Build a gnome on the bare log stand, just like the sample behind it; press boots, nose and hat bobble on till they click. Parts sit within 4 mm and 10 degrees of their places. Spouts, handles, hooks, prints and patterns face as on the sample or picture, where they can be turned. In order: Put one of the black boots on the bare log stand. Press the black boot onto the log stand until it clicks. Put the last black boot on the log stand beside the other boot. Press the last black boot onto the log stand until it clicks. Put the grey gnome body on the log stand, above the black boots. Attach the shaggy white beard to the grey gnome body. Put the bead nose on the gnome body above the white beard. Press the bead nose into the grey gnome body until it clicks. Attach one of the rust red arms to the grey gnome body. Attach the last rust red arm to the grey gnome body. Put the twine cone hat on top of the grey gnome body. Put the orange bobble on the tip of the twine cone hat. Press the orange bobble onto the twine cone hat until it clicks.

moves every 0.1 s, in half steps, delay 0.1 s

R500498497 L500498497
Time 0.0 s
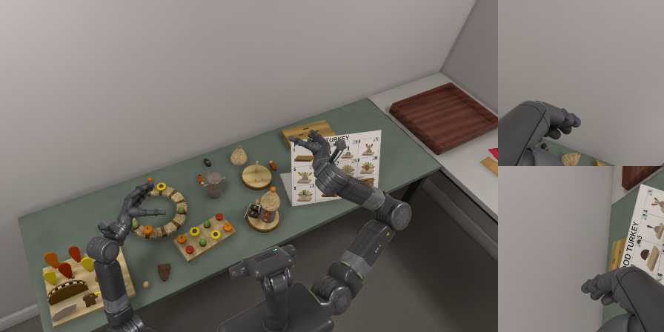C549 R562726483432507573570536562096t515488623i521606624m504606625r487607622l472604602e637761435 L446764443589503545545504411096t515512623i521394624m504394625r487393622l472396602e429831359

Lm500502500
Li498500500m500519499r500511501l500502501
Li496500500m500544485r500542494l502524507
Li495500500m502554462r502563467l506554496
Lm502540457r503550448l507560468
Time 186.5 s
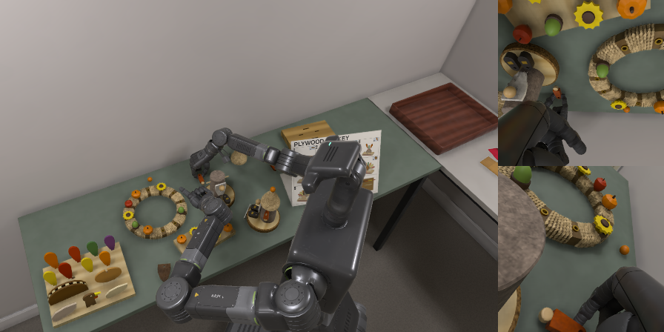C549 R473839531500600500406500465003t515534624i515560625m507544564r490541557l479541552e562785506 L465789470422500563468413461017t515475624i515431626m506456574r491460566l478461560e473765359

R500410497
R500396497
R502386499
R502382499
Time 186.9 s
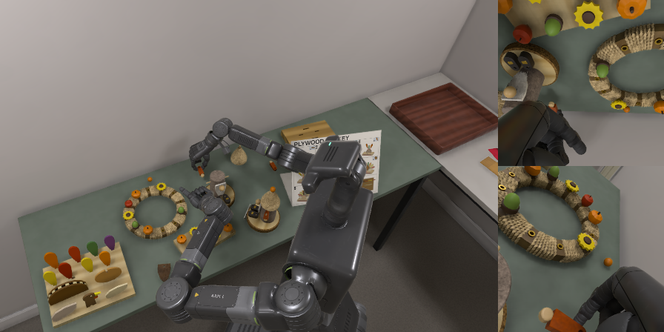C549 R473824531500600500406500465003t515534624i515560625m507545563r490542556l478541551e564781510 L465789470422500563468413461017t515475624i515431626m506456574r491460566l478461560e473765359

R502384499
R500384497
R500386497
R500388497
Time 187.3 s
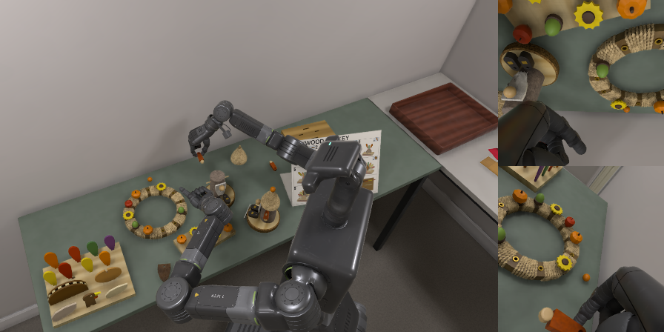C549 R473799531500600500406500465003t515534624i515560625m507545563r490542556l478541551e562773515 L465789470422500563468413461017t515475624i515431626m506456574r491460566l478461560e473765359

R500400497
R500416497
R503440497
R503460497
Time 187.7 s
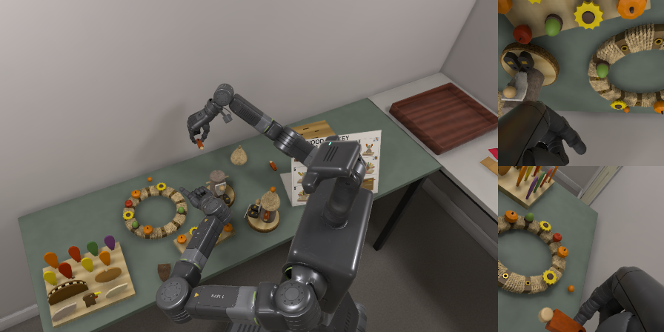C549 R473783531500600500406500465003t515534624i515560625m507545563r490542556l478541551e559767517 L465789470422500563468413461017t515475624i515431626m506456574r491460566l478461560e473765359

R503478497
hold
R500496497
hold
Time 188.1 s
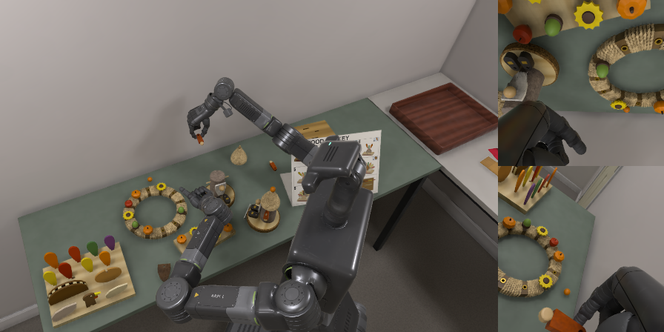C549 R473778531500600500406500465003t515534624i515560625m507545563r490542556l478541551e558765518 L465789470422500563468413461017t515475624i515431626m506456574r491460566l478461560e473765359

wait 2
B500501500
B503506497
B508516493
B515529487
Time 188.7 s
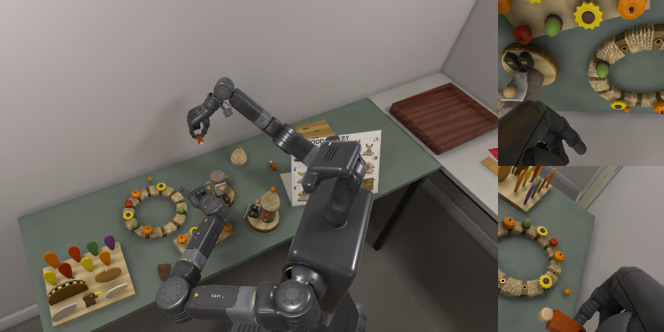C549 R473778531500600500406500466003t515534624i515560625m507545563r490542556l478541551e557765516 L465789470423500563468413462017t515475624i515431626m506456574r491460566l478461560e470765358

B521540483
B525548479
B529554476
B530557474
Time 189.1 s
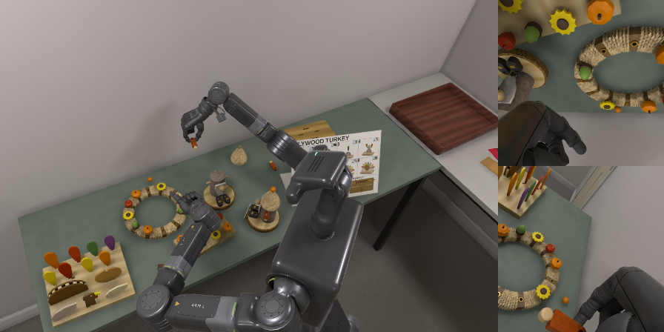C549 R465778522500600500404500470003t515534624i515560625m507545563r490542556l478541551e547765502 L453789462426500567466414463017t515475624i515431626m506456574r491460566l478461560e452765349

B530557474
B528554476
B527550478
B522542481
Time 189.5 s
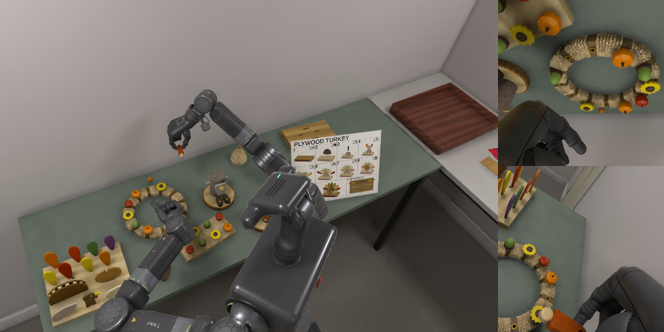C549 R455778514500600500403500477003t515534624i515560625m507545563r490542556l478541551e538765490 L440789454431500572464413465017t515475624i515431626m506456574r491460566l478461560e434765344

B517533485
B511522490
B505510495
B502507497
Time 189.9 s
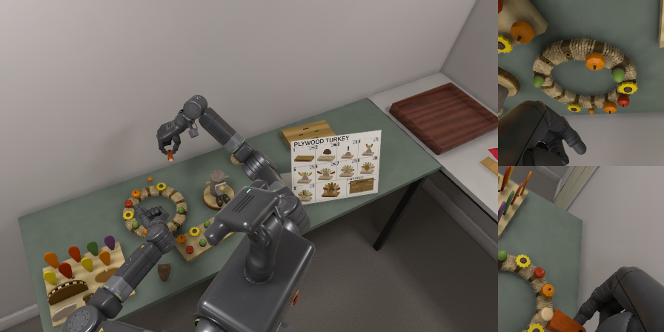C549 R447778508501600500402501481003t515534624i515560625m507545563r490542556l478541551e531765481 L429789449434500575462414467017t515475624i515431626m506456574r491460566l478461560e420765339

B504515494
B509529488
B514542482
B517552479
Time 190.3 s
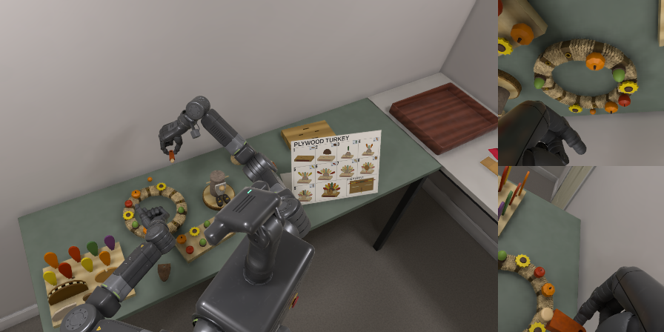C549 R448779506500600500401500484003t515534624i515560625m507545563r490542556l478541551e525765473 L428789447436500577462413469017t515475624i515431626m506456574r491460566l478461560e410765334

B519559476
B520561474
B521562473
B520558474
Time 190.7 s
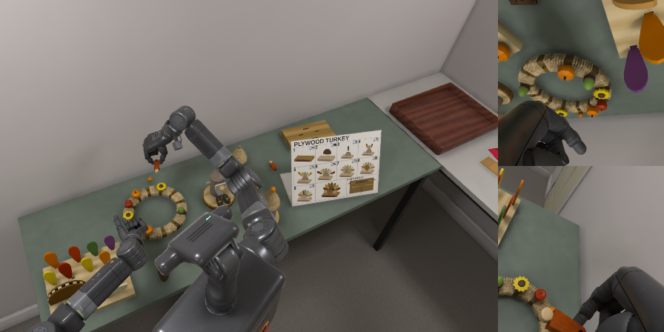C549 R437778493501600500401501490003t515534624i515560625m507545563r490542556l478541551e516765460 L414789436441500581459414470017t515475624i515431626m506456574r491460566l478461560e394765327

B518554477
B515546480
B512537484
B508524490
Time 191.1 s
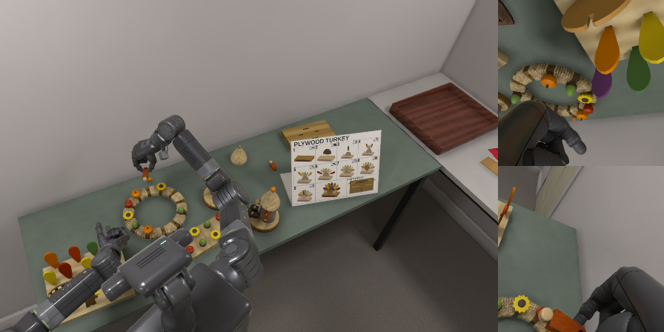C549 R428778484500600500400500497003t515534624i515560625m507545563r490542556l478541551e505765444 L401789429447500585457413473017t515475624i515431626m506456574r491460566l478461560e374765322

B503512495
hold
hold
hold
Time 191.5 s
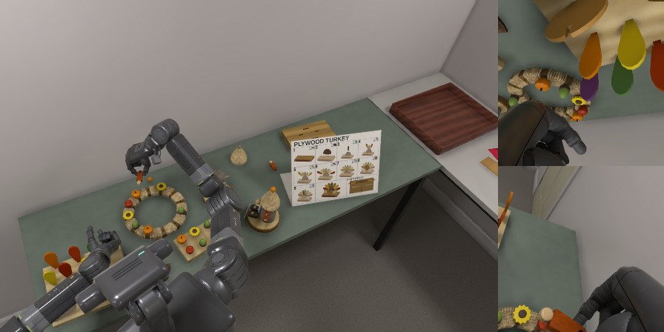C549 R426778481501600500400501499003t515534624i515560625m507545563r490542556l478541551e502765440 L398789426448500586457414474017t515475624i515431626m506456574r491460566l478461560e368765320

hold
hold
hold
hold
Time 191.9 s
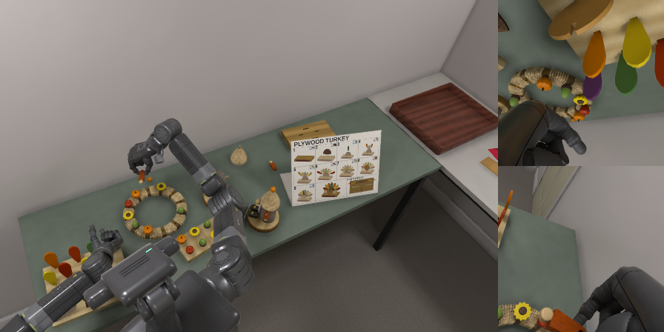C549 R426778481500600500400500499003t515534624i515560625m507545563r490542556l478541551e502765440 L398789427448500586457413474017t515475624i515431626m506456574r491460566l478461560e368765320

hold
R507500499503502497500
R510504499508504494500 L500498497
R517512501512506487500
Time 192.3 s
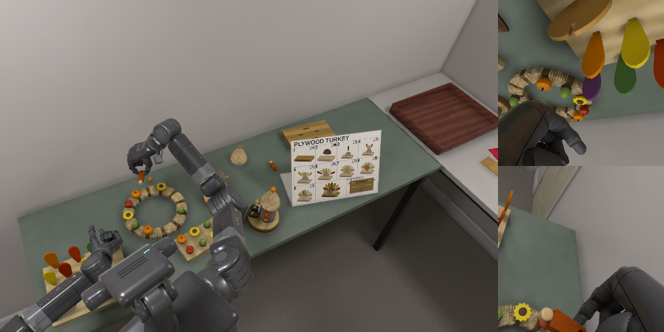C549 R427778481501600501400501499003t515534624i515560625m507545563r490542556l478541551e502765440 L398789427448500586457413474017t515475624i515431626m506456574r491460566l478461560e368765320

R525520505520508480500
R536530509526512472500
R546536514532516467500
R553542516537518463500
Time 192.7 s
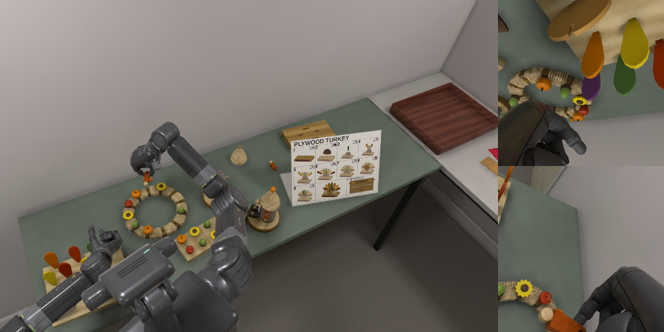C549 R432782483513598512401513505003t515534624i515560625m507545563r490542556l478541551e506765440 L398789426448500586457413474017t515475624i515431626m506456574r491460566l478461560e368765320

R553544516540518461500
R551548514539518459500
R553548516539518459500
R553550516539520459500
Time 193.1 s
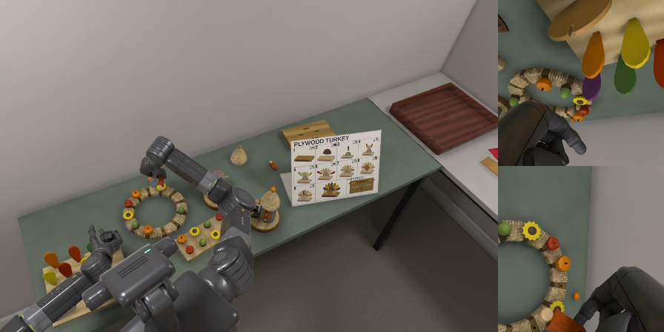C549 R444792488543584533410536525003t515534624i515560625m507545563r490542556l478541551e512766439 L398789426448500586457413474017t515475624i515431626m506456574r491460566l478461560e368765320

R552550518540520461500
R552550518542518459500
R552550518539518459500
R551550517539518459500
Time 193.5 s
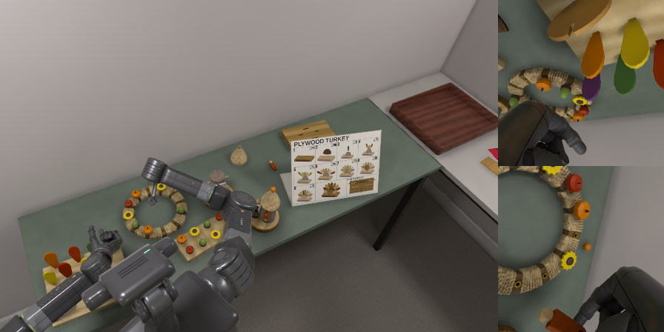C549 R455801492568558545427549547003t515534624i515560625m507545563r490542556l478541551e513769437 L398789426448500586457413474017t515475624i515431626m506456574r491460566l478461560e368765320

R552550518539518459500
R554550520540518461500
R555546521537518463500
R551540520531514468500
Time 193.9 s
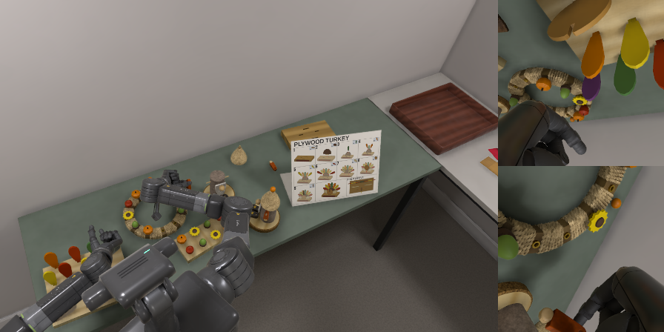C549 R466810496585526545448552568003t515534624i515560625m507545563r490542556l478541551e510774435 L398789426448500586457413474017t515475624i515431626m506456574r491460566l478461560e368765320

R545530516525510474500
R534520513517506483500
R525510508512504490500
R514502504
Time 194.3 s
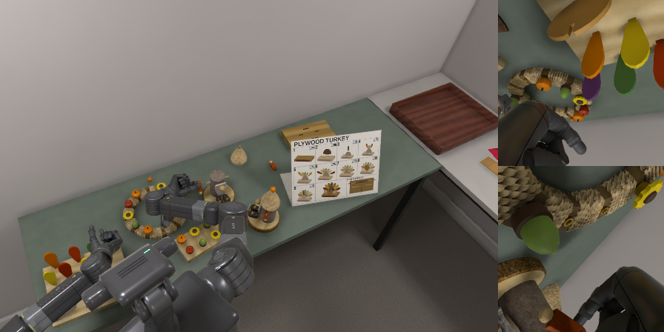C549 R474815499591506542460548578003t515534624i515560625m507545563r490542556l478541551e508777434 L398789427448500586457413474017t515475624i515431626m506456574r491460566l478461560e368765320

hold
hold
hold
R502502499
R503506500
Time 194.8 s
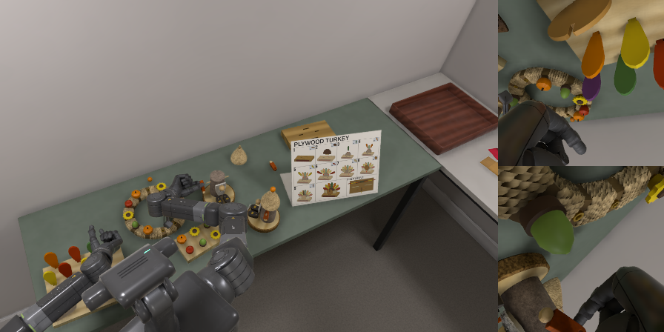C549 R476816500591503542462547579003t515534624i515560625m507545563r490542556l478541551e509777433 L398789426448500586457413474017t515475624i515431626m506456574r491460566l478461560e368765320

R507512502500502500500
R510512502
R513512502
R514508504
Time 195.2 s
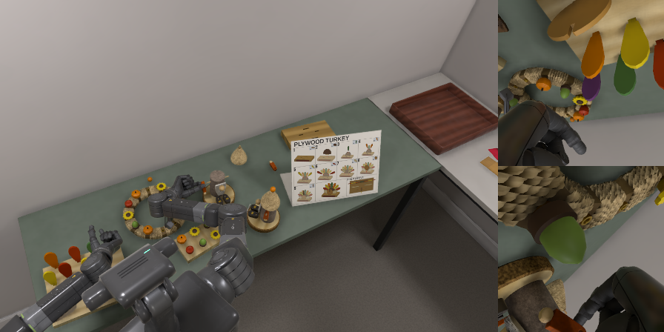C549 R477818501591503541463547580003t515534624i515560625m507545563r490542556l478541551e508778433 L398789426448500586457413474017t515475624i515431626m506456574r491460566l478461560e368765320

R514504504
R511498504
R508496501
R506496500
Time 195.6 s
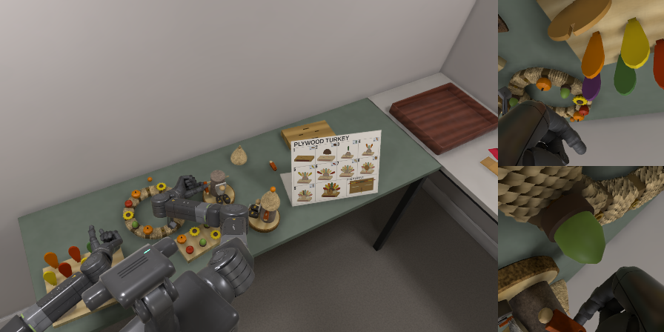C549 R480819502591503541463547580003t515534624i515560625m507545563r490542556l478541551e510778433 L398789426448500586457413474017t515475624i515431626m506456574r491460566l478461560e368765320

hold
hold
hold
R503496497499500498500
R504496499
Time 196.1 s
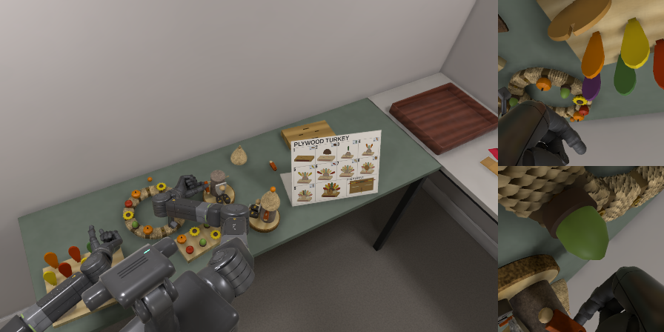C549 R480819502591503541463547580003t515534624i515560625m507545563r490542556l478541551e510777433 L398789426448500586457413474017t515475624i515431626m506456574r491460566l478461560e368765320

R508496501499498498500
R511498501498496501500
R513498500498494501500
R513498500500494500500
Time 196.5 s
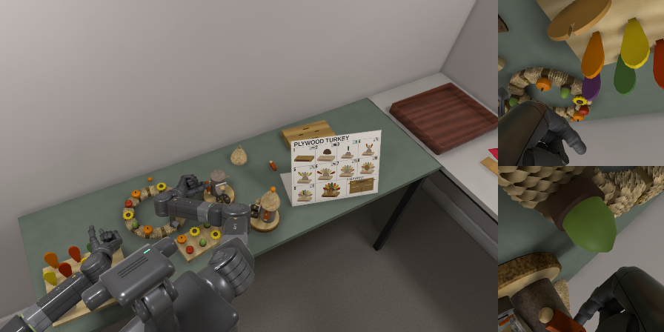C549 R482819503591504542461549578003t515534624i515560625m507545563r490542556l478541551e513777433 L398789427448500586457413474017t515475624i515431626m506456574r491460566l478461560e368765320

R513496500499496498500
R508496501t502515495i503485495r500501499
Rt501505499i501495499r500501500
Rt500499500i500501500r500499500
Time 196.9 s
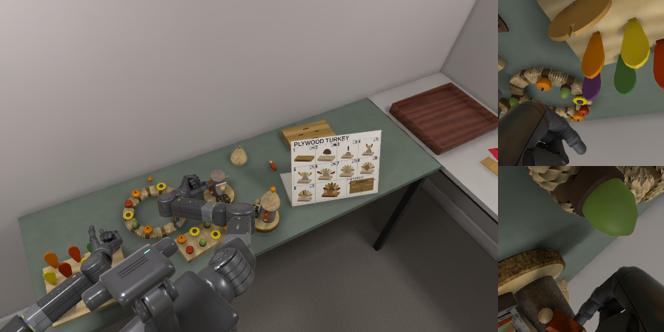C549 R483819503590504544460549577003t515534624i516560625m507545563r490542556l478541551e515776433 L398789426448500586457413474017t515475624i515431626m506456574r491460566l478461560e368765320

Rt500499500r500499500
Rt500498500i500501500
Rt500498500i500502500
Rt500496500i499504500
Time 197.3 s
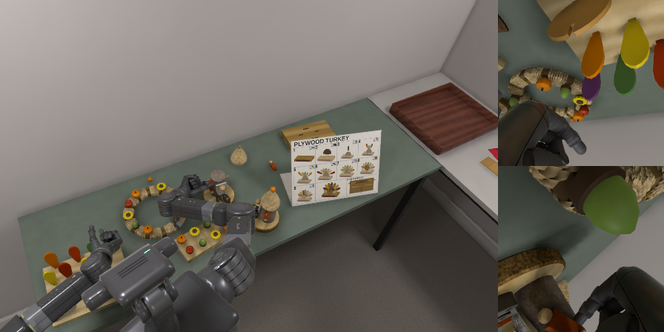C549 R483819504590504544460549577007t515532625i516562626m507545563r490541556l478541551e515776433 L398789427448500586457413474017t515475624i515431626m506456574r491460566l478461560e368765320

hold
Rm500498503r500499502l500500503
Rm500499504r500499506l500499503
Rm500499507r500499505l501497504
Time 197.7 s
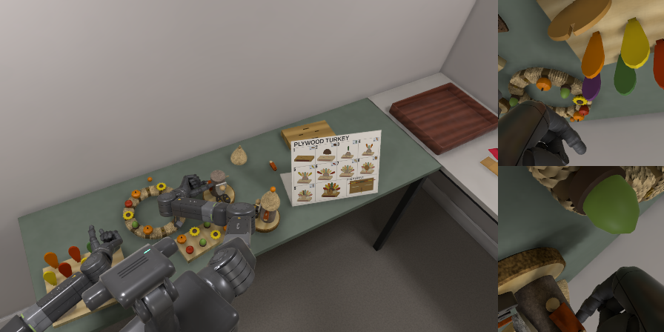C549 R484819504590504544460549577012t515528625i515566626m507545564r490541557l478541552e515776433 L398789426448500586457413474017t515475624i515431626m506456574r491460566l478461560e368765320

Rl501499505
Rr500500502
Rm499500502r500500502
Rm499500502r500500502l500500502
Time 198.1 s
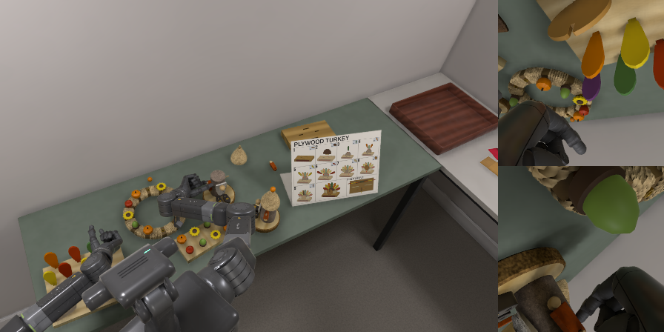C549 R484819504590504544460549577012t515528625i515567626m507544570r490540562l479539558e515776433 L398789426448500586457413474017t515475624i515431626m506456574r491460566l478461560e368765320

Rm500500502r500500502
R499496496m500500502r500500502
R498494494m500500502r500500502
R491490492
R481484487
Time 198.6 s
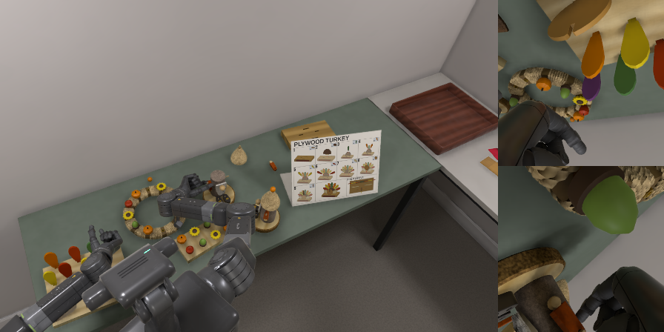C549 R483819503590504544460549577012t515528625i515567626m506543573r490540565l479539560e515776433 L398789426448500586457413474017t515475624i515431626m506456574r491460566l478461560e368765320

R473480484
R468476480
R470478481
R477482485
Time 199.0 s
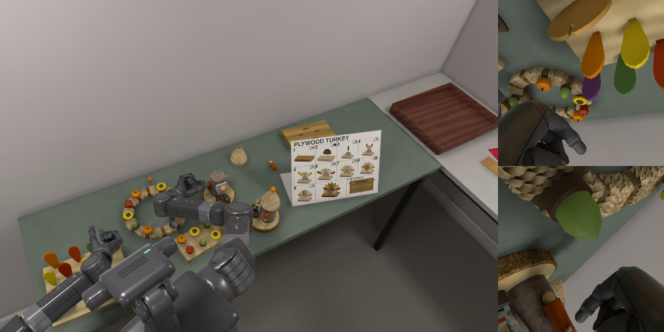C549 R479816501590504544460549577012t515528625i515567626m506543574r490540566l479539560e512776434 L398789426448500586457413474017t515475624i515431626m506456574r491460566l478461560e368765320

R487488490
hold
hold
hold
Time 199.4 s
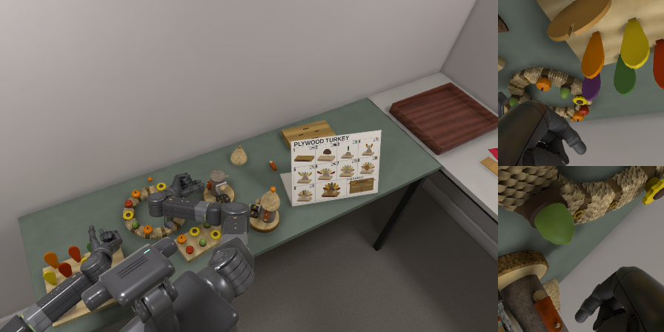C549 R475814499590504544460549577012t515528625i515567626m506543574r490540566l479539560e510776434 L398789426448500586457413474017t515475624i515431626m506456574r491460566l478461560e368765320

R498486501503500500500t500498500i500501500 L500486497
R495474510505502503500t500497500i500502500 L500474497
R493452522508504506500t500497500 L500452497
R489434533511508509500e483472517 L499436496
